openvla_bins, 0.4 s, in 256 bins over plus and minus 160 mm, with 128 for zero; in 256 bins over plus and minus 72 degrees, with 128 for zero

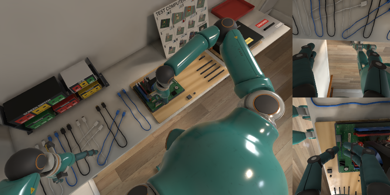R 73 7 765, 0 41 91, -59 -74 33, 10, tips 0 -14 145, 12 13 146, -12 13 146. L -260 253 535, 5 43 90, 81 -54 21, 126, tips 0 75 145, 12 -74 147, -12 -74 147. Base. Camera 795, -5 -43 -90

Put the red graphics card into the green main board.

133 96 85 129 127 128 52 128 123 128 128 134 128 128 134 128 128 128 128 128 128 128 255 128 128 128 128 128 128 128 128 128 128 128 128
